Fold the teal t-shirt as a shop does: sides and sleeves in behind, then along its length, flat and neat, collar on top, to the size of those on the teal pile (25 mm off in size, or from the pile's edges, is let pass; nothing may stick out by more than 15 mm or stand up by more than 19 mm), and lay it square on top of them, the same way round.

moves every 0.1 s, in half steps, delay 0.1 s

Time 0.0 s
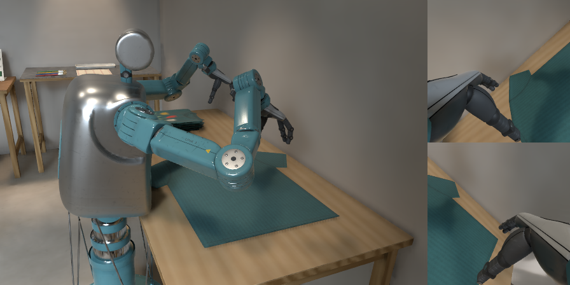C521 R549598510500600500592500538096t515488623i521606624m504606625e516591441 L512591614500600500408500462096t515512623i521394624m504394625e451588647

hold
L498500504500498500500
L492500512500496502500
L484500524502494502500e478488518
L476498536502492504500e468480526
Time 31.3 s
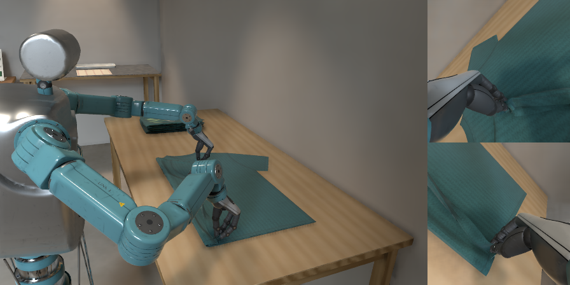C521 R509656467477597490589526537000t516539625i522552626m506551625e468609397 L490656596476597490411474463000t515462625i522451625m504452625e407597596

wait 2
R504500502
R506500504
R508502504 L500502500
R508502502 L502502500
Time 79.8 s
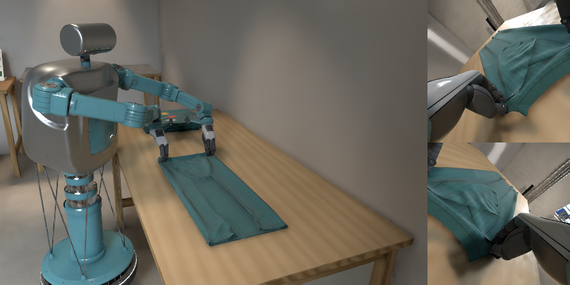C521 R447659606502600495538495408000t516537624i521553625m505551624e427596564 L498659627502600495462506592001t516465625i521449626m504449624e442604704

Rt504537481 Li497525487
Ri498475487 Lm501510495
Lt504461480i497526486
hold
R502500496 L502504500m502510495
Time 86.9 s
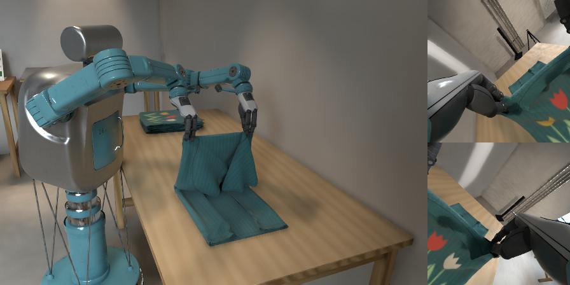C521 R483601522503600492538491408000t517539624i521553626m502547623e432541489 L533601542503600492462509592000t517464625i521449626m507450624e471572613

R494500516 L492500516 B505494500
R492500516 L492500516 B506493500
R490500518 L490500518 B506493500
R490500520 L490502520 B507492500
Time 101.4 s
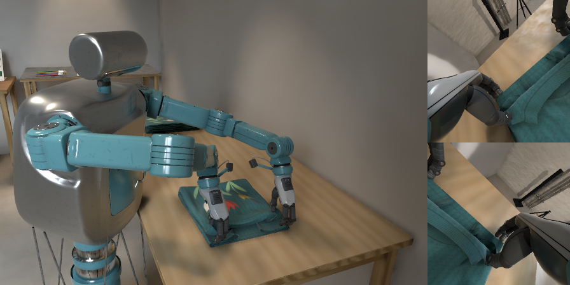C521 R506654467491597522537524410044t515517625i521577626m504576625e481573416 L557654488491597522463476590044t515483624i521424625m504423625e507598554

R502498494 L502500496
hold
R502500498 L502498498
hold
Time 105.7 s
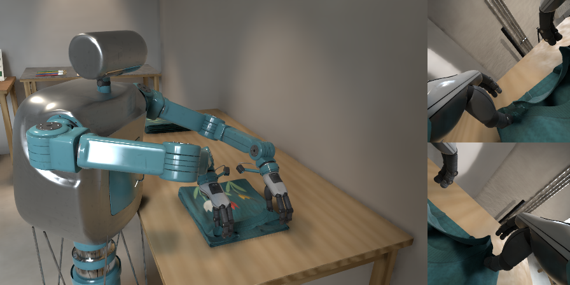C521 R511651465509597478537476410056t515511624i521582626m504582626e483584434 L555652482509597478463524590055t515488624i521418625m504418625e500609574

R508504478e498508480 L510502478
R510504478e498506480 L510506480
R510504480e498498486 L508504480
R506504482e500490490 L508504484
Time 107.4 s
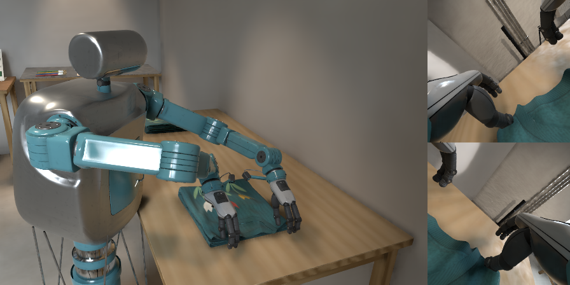C521 R515653456509597478537477410054t515512624i521581626m504581626e483582427 L559653474509597478463523590053t515487624i521419625m504419625e503609563

R494480504510500504500t500502500i500499500m500499500e498470488 L500482506510500504500t500498500i500501500m500501500
R492486508514502506500t500499500e498482486 L498486512514500506500t500501500
R488496514518500508500i500501500 L498494518518502508500
R486500516520500508500 L500498522520500508500
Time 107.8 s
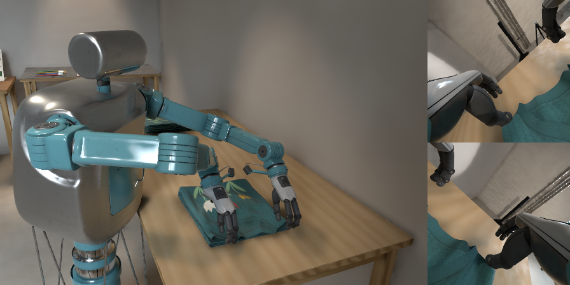C521 R513650458506599487537486408049t515516624i521580625m504580626e482576425 L558650476506599487462514591048t515484624i521421625m504421625e504605562

R482498518520500508500 L500498526522500508500
R482500520520500510500 L498500526522500508500
R484500520520500508500 L498500524520500508500
R488504516518500508500 L498506520516500508500
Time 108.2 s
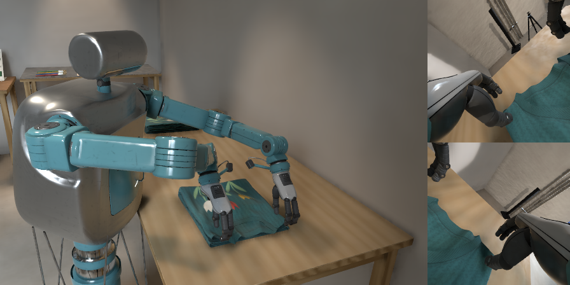C521 R509650462499600501538501408050t515515624i521579625m504580626e482576421 L558650482500600502462498592049t515485624i521421625m504421625e506601560

R490508510514500506500 L498506514514500506500
R494510506510500504500 L498508508510500504500
R496508504506500502500 L500508506506500502500
hold
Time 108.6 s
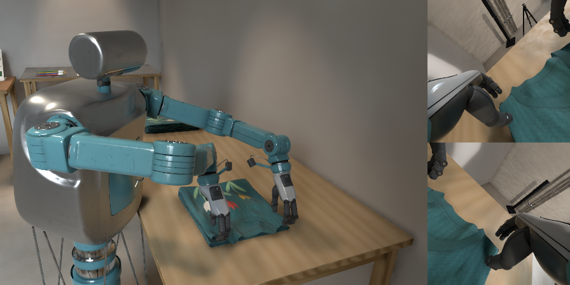C521 R507651464496599510538511408050t515515624i521579625m504580626e481577418 L558651485496599510462489592049t515485624i521421625m504421625e507599558

hold
hold
R500504500 L500504500
R500508500 L500508500
R500512502 L500512500
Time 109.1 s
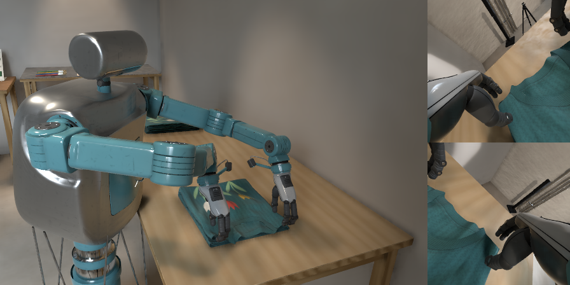C521 R507652465496599511538512408050t515515624i521579625m504580626e481578417 L558652486496599511462488592049t515485624i521421625m504421625e507599558

R500516502 L498516500
R500520502 L498518500
R500520500 L500520502
R500518500 L500518502
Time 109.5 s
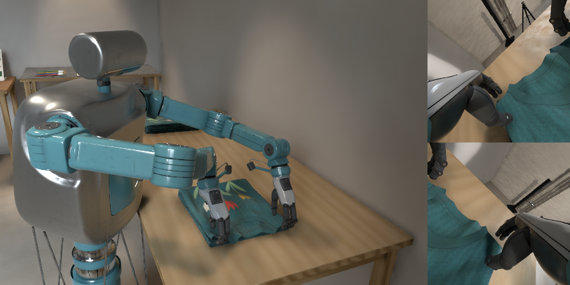C521 R507655465495599511538512408050t515515624i521579625m504580626e481580418 L557655486496599511462488592049t515485624i521421625m504421625e506601558

R500518500 L500518500
R500514502 L500514500
R500510500 L500512500
R500506500
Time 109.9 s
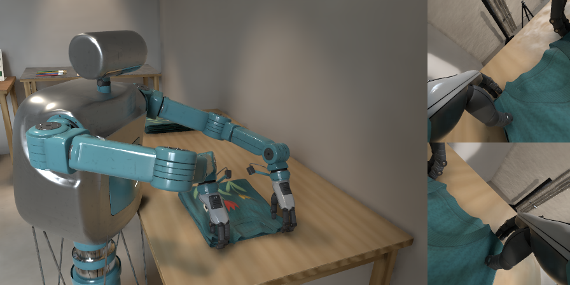C521 R507659465496599511538512408050t515514624i521579625m504580626e481582419 L557659486496599511462488592049t515485624i521421625m504421625e506602557

hold
hold
R498504502502500502500t500505500i500495500m500495500 L500504502502500502500t500495500i500505500m500505500
R498504504 L498504504
R498506506t500505500m500495500 L498506506m500505500
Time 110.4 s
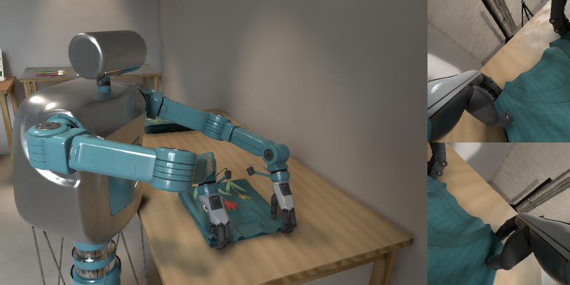C521 R507659465496599511538512408050t515514624i521579625m504579625e481582419 L557659486496599511462488592050t515485624i521421625m504421625e506602557

R498504506504500502500t500504500i500496500m500495500 L498506508504500500500t500496500i500504500m500505500
R498504506t500504500i500496500m500495500 L498504506504500502500t500496500i500504500m500505500
R498504504504500502500t501504500m500495500 L498506506506500502500t500496500m500505500
R496506506506500502500t501504500i500496500m500495500 L498506506506500502500t500496500i500504500m500505500
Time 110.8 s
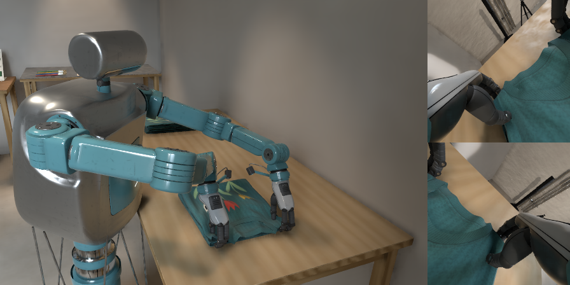C521 R507659466495599513538514408039t515519624i521573625m505572625e481583419 L557659487495599513462486591038t515481624i521427625m504428625e506602557

R496506506506500502500t500504500i500496500m500495500 L498506506506500502500t500495500i500504500m500505500
R498506504506500504500t500504500m500495500 L498506506506500504500t500495500m500505500
R498506506506500504500t500504500i500496500m500495500 L500506508506500504500t501495500i500504500m500505500
R498506506506500504500t500504500i500496500m500495500 L500506508506500502500t501495500i500504500m500505500
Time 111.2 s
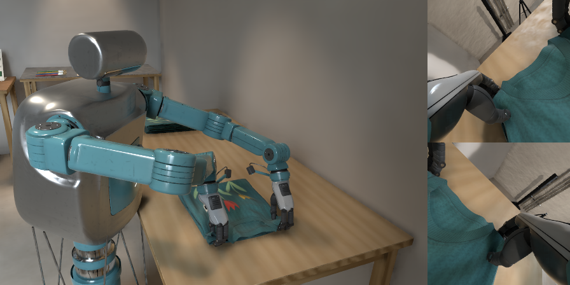C521 R506659467494599516537517409032t515522624i521570625m505567625e481583418 L557659487494598516462483591031t515478625i521430625m504433625e506601556

R496506506508500504500t500505500m500495500 L498506508508500502500t500495500m500505500
R496506506508500504500t500505500i500497501m500494500 L498508506508500504500t500494500i500504501m500505500
R496508506508498504500t501505500i500497501m500494500 L498508506508500504500t500494500m500506500
R498508506508498504500t500505500i500496501m500494500 L498508508508500504500t500494499i500504500m500506499
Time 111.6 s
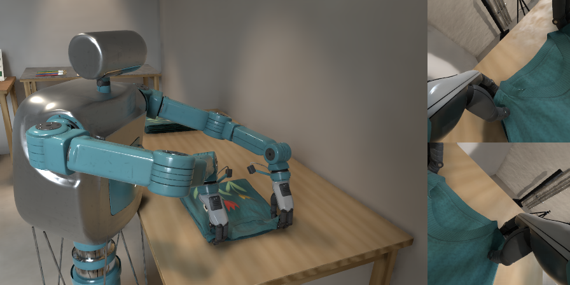C521 R506659468492597521537522410022t515527624i521566625m505561626e480583416 L556659489491597521463478590021t515473625i521434625m504439626e506601554

R496510506508500504500t500505500i500495500m500494499 L498510510508500502500t500493499i500506499m500506499
Rt500506500i500495500m500493499 L500510508506500502500t500493499i500506499m500506499
Rt500507500i500495500m500493499 Lt500499500i500505500m500506500
Rt500503499i500495500m500493499 Li500504500m500506499
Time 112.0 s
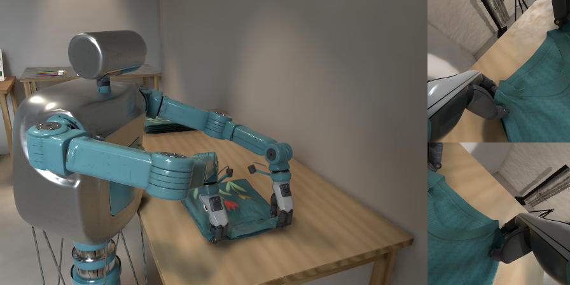C521 R506659469491596525536527411014t515529625i521560625m505556626e480584414 L556659489490596525463473589013t515470625i521439625m504443626e507600553

Ri500495500m500498499 Li500505500m500501499
Ri500494500 Li500505500
Ri500494499 Li500505500
R498506502i500494499 Li500506500
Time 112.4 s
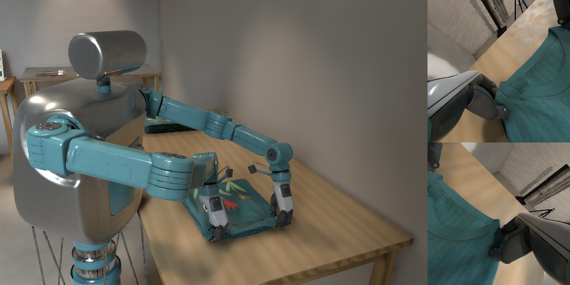C521 R506659469491596525536527411011t515529625i521555626m504554627e480584414 L556659490490596525463473589013t515472625i521443626m504445626e507600552

Ri500493499 Li500507499
Li500508499
Rt501511498i500494498m500495498 Lt500489497i499507497m500503499
Rt503526492i499487494m500490496 Lt502474492i498515494m501507497
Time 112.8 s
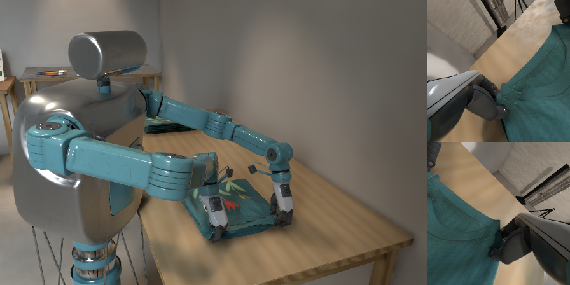C521 R506660469490596525536527411010t515528625i521551626m504555626e480584414 L556659490490596525463473589012t515473625i521447626m504444625e507600552

Rt505538484i498479489m500486493 Lt504461484i497522488m501512494
Rt505542481i496477487m501486493 Lt505458481i498524487m501512494
Rm502487493 L500506502
Ri497476487
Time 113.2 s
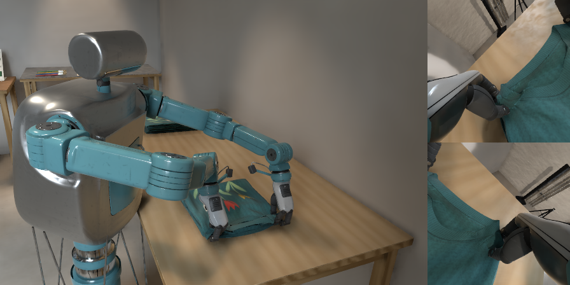C521 R506659469490596526536527411005t515530625i521549625m502550625e480584414 L556659490490596525463473589006t515470625i521449626m505448624e507600552

Rt505541481i496475486 Lt504459481i497526486m500511494
hold
Ri496474486m504487493 Lm500512494
Li497527486
R500504500m504486493 L500504502
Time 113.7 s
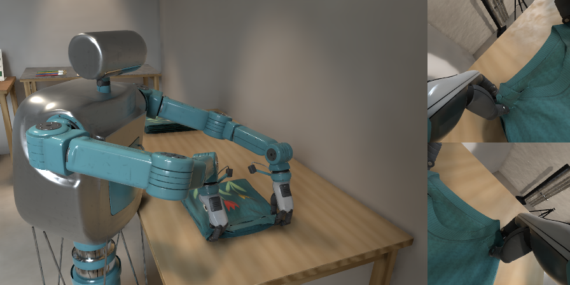C521 R505659469490596526536527411004t515531625i522550625m501551625e480584414 L556659490490596525463473589006t516469625i521449626m504448625e507600552

R500496500t505542480 L500498502t505458481
R498486502 L500488502t505458480i497527485m502512494
R498472504496498500500i496474485m503485492 L500470504498500498500e504482518
R498458506494500498500 L498456506496500498500m502513493
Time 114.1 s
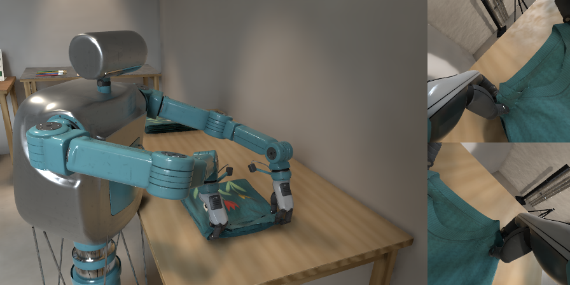C521 R505658469490596525536527411004t515531625i522549625m503551626e480583414 L556658490490596525464473589005t516469625i521449626m504448625e507599553

R496450510494500498500 L496450510494500498500
R494450510494500498500 L496452512492500498500
R496450512494500498500 L496450514492500498500t505458480i496528485m504512494
R496454516494500498500 L494452514494500498500
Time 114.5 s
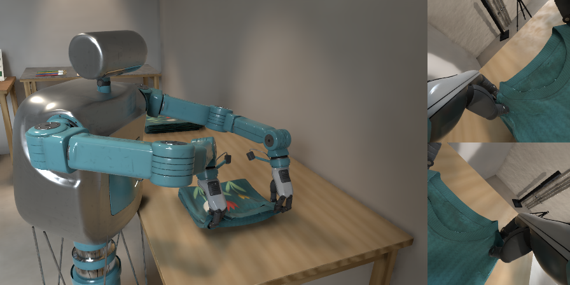C521 R505647471492597521537522410004t515531625i521549625m504551626e481577416 L555648492492597521463478590005t516469625i521449626m501449625e508595559

R494460516494500498500 L494458514494500498500
R494466512494500498500 L496468514
R496476510 L496478510496500500500m503513493
R498486506498500500500 L498484506
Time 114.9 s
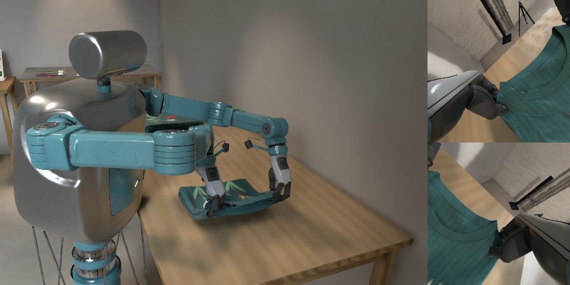C521 R504640473493598517537518409004t515531625i521549625m504551626e481572420 L554640494493598517463481591005t516469625i522449626m502449625e507593565

Lt504458480
R500498500
hold
hold
hold
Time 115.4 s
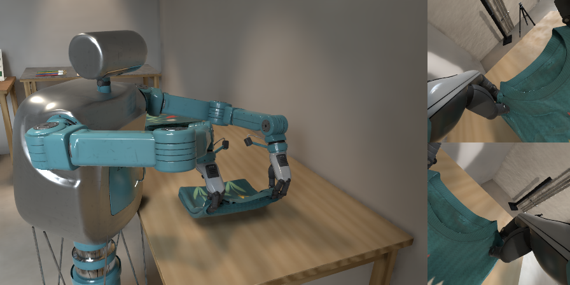C521 R503638474493598516537517409004t515531625i521549625m504551626e482571421 L554638495493598516463482591005t517469625i522449626m509449625e507592567

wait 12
R498494504 L498494504
R496486508498500498500e500476512 L496486506498500498500
R494476512496500498500e500462522 L496474512496500498500
R494466516496500498500e498458526 L494466518496500498500
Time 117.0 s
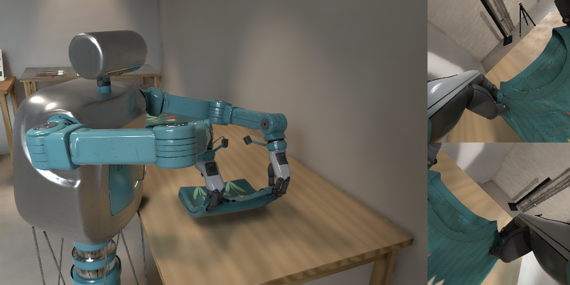C521 R503636475494599515537516409004t515531625i521549625m504551626e482570422 L553636496494599515463483591005t517469625i522449626m509449625e507592568

R492454522494500498500e496454530 L492456522494500498500
R490444526494498498500 L490446524492500498500
R490442526492498498500e498476528 L488442526492500498500
R490440524492500498500e496478528 L490438524494500498500e494472532
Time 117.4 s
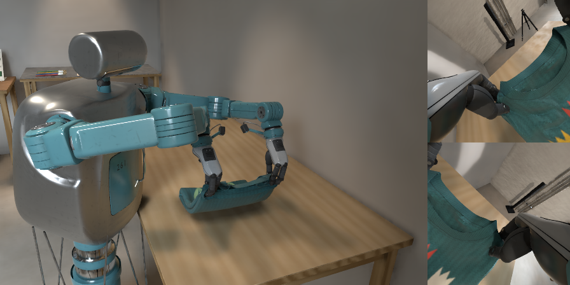C521 R501626480495599511538512408004t515531625i521549625m504551626e481560428 L551627500496599511462488592005t517468625i522449626m509449625e506589574

R490440524494500498500 L490440522494500498500
R490440522494500496500 L492440522494500498500
R492440522492500496500e486456532 L492440522492500498500
R492438520492500498500e480446534 L492438520492500498500
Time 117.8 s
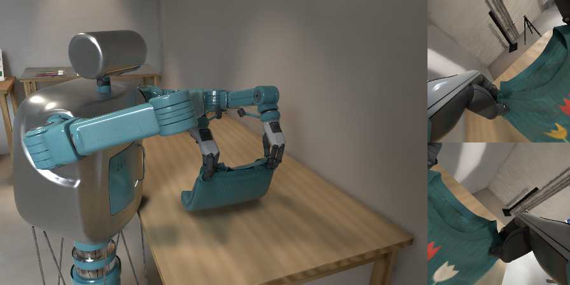C521 R499614484498600506538506408004t515532625i521550625m504551627e480555434 L550614505498600506462494592004t517468625i522449626m509449626e505584581

R492438520492500498500e478448530 L492438520492500498500
R492440518492500498500e474448530 L492438518494500498500
R494444516494500496500e472448530 L494444516494500498500
R494452514494500498500e476460524 L494452512494500498500
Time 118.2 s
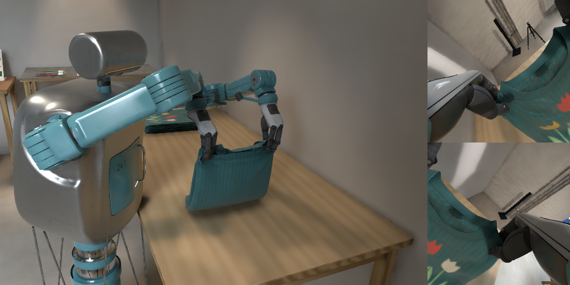C521 R498602488499600501538501408004t515532625i521550625m504551627e475544441 L548602508499600501462499592004t517468625i522449626m509449626e503580585

R496460510496500498500e482472518 L496460510
R496470508e482474514 L498470508496500498500
R498478504498500498500e482474512 L500478506
R498484504e484478510 L498484504
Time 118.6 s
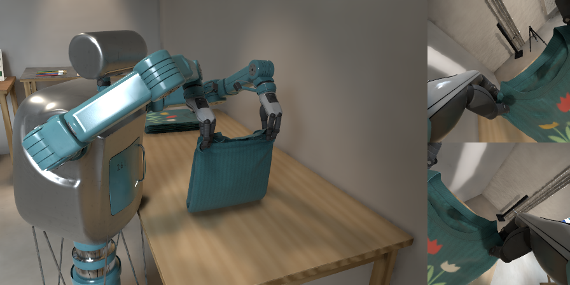C521 R497594490501600498538498408004t515532625i521550625m504552627e471537445 L547594511501600498462503592004t517468625i522449626m509449626e502577587

R500492502
hold
hold
hold
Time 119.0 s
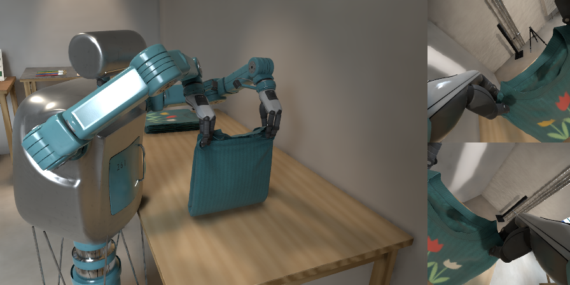C521 R497592490501600497538497408004t515532625i521550626m504552627e469534447 L547592511501600497462503592004t517468625i522449626m509449626e502576587

hold
hold
hold
hold
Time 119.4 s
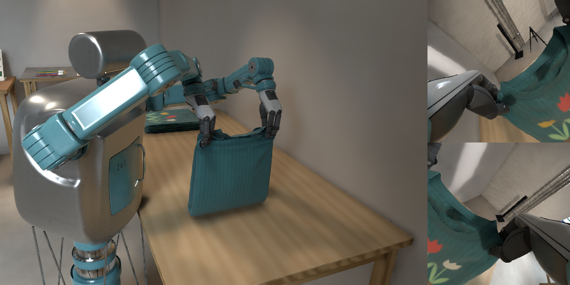C521 R497592490501600497538497408004t515532625i521550626m504552627e469534447 L547592511501600497462503592004t517468625i522449626m509449626e502576587

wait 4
R500496500 L500496500
R500494500498500500500 L500494498498500500500
R500490498 L500490498
R500486498 L500486498498500498500
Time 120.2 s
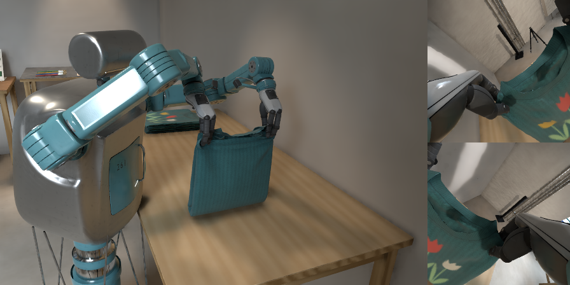C521 R497591490501600496538496408004t515532625i521550626m504552627e469534447 L547591511501600496462504592004t517468625i522449626m509449626e502576587

R500480496498498498500 L500480498498500498500
R500478494496498498500 L500478498496498498500
R500476492496498498500 L500474498
R502472492496498498500 L498472496496498498500
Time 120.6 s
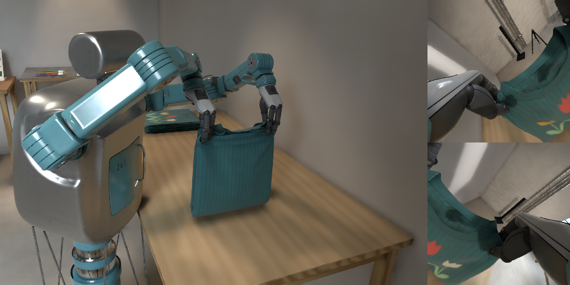C521 R497587489502600494539494408004t515532625i521550626m504552627e467532447 L547587510502600494461506592004t517468625i522449626m509449626e502575587

R502470488496496498500 L498472494496496498500
R502472484496494498500e486482488 L498472494496494498500
R502474478496490498500e486480480 L496472494496490498500
R504474474496488500500e486480472 L494474496496488498500
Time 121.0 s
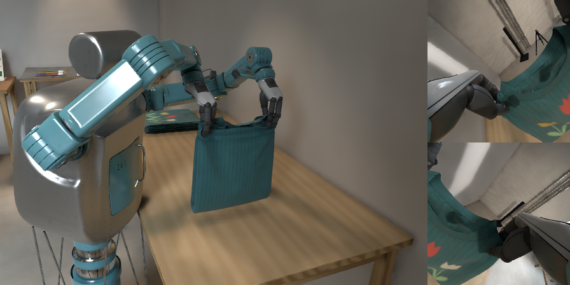C521 R498581486504600492542491410004t515532625i521550626m504552627e465529445 L547581509504600492458509590004t517468625i522449626m509449626e503573586

R506474468498484500500e480476464 L490476496498484498500
R506478462498480498500e472470458 L488478496498480498500
R506478458498476498500t505541480e467466454 L484478496498476500500
R508478456496474498500e465468450 L482478496496474500500
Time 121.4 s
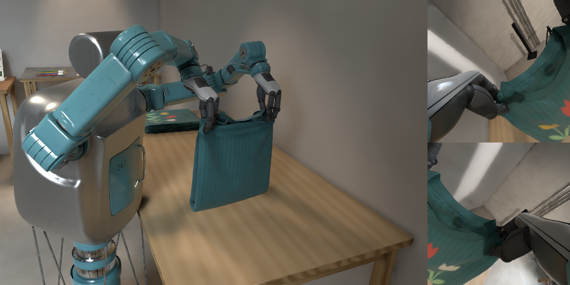C521 R499577479506599491553489416004t515532625i521550626m504552627e461524438 L545577508506599491447511584004t516468625i522449626m509448626e502570587

R510482456498472498500e473480442 L478482496498472498500
R513484454498472498500 L478484496498472498500
R513484454498472498500 L476486496498472498500
R510486458498474498500 L474488494498474498500
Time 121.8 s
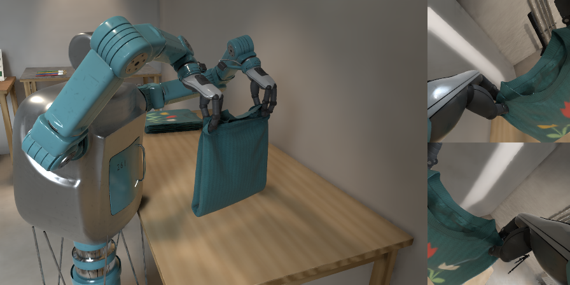C521 R501573470509599490568487428004t516532625i521551626m504551627e455520426 L541573507509599490431513572004t515468625i522449626m509448626e501567588

R510490460498474500500 L474488494498474498500
R510492462498474500500 L474490492500474500500
R510492462500474498500 L472492490500476500500
R510492464500476498500 L470492490500476498500e500474488
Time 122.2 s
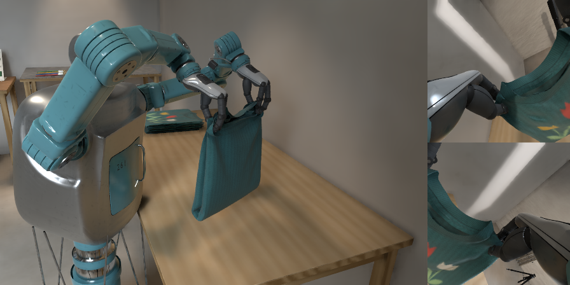C521 R504571461512599491581485443004t517533625i521551626m504551627e452521413 L535571506512599492419514557004t514468625i522449626m509447626e501564587

R510492466500476498500 L470492490500476498500
R510492468498476498500 L470492490498476498500
R510494470498478498500 L472494490498478498500
R508494474500480498500 L472494490500478500500
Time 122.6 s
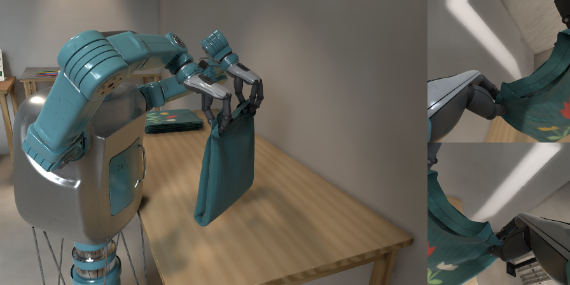C521 R506569454515599493589484458003t518533625i521551626m504550626e449525401 L529569504515599493411516542004t513468625i522450626m509447627e501559584

R508496476500480498500 L474496490500480500500
R508498478500482500500 L476498490500484500500
R506498482500486500500 L480498492500486500500e498476482
R504498486500488500500e496518476 L484498494500488498500e496474488
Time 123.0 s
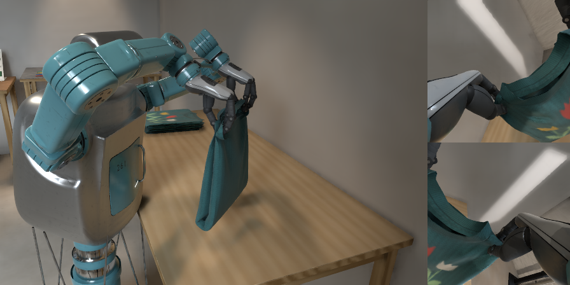C521 R508568450516599495594483470003t518533625i521551626m504550626e446529393 L524568502516599495406517530004t511467625i522450626m509447627e502555579

R502500490500490498500e498516480 L486498494500490498500e492478490
R504500490500492500500 L488500494500492500500e494480492
R504498494500494500500 L492500496e492480498
R502500496 L494500498502496500500e494484502
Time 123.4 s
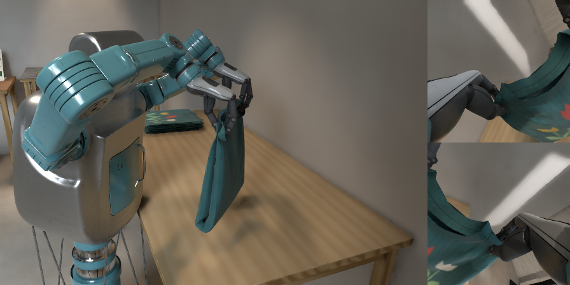C521 R509568447517598496596483477003t519533625i521551626m504550626e445532389 L521568500517598496404517523004t511467625i522450625m509447627e501550577

R500500498500498500500 Le498492500
hold
R500500500
hold
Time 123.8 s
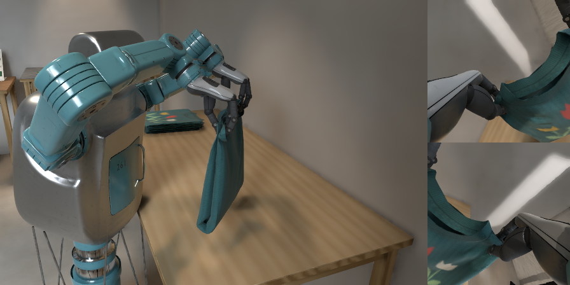C521 R509568447517598496596483478003t519533625i521551626m504550626e445533388 L521568500517598497404517522004t511467625i522450625m509446627e500548576

hold
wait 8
B498502503
B494508510
L498498504498500500500 B487517521
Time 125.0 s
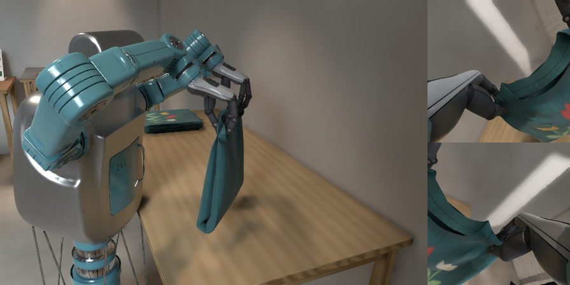C521 R509568448517598496596483479003t519533625i521551626m504550626e445533389 L520568501517599497404517521004t511467625i522450625m509446627e500548577

B480525533
L498498508 B473532543
B468539551
B463544557
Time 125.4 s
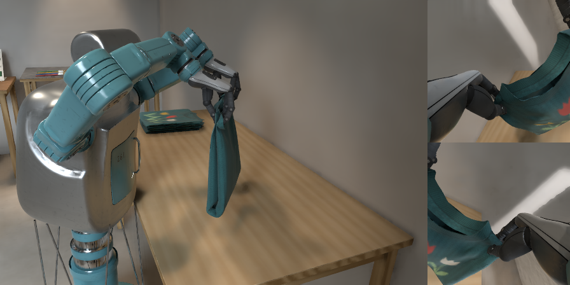C521 R507568474517599498598483489003t519533625i521551626m504549626e449533405 L513568528517598498402517510004t510467625i522451625m509446627e486548598

B460547562
B458549566
B457550567
B457549566
